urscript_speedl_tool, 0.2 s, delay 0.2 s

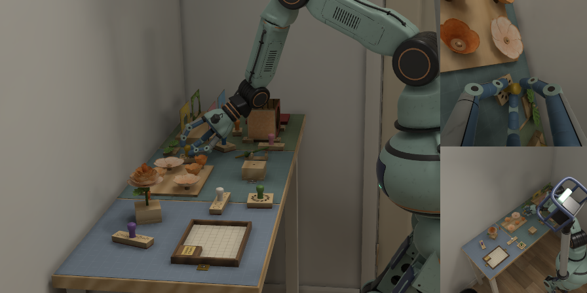R -120 660 1979, -79 58 -19, -49 -40 77, 24, tips 0 -19 147, 18 10 147, -17 10 147. Base. Camera 1502, -1 32 95, 100 4 0

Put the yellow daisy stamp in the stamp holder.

speedl(in_tool([0.000, 0.000, 0.000, 0.00, 0.00, 0.00]), a=5)
rq_move(249)
set_thumb([0.000, 0.011, -0.004])
set_index([-0.008, -0.001, -0.007])
set_middle([0.013, -0.008, -0.006])
set_base([0.000, 0.000, 0.00])
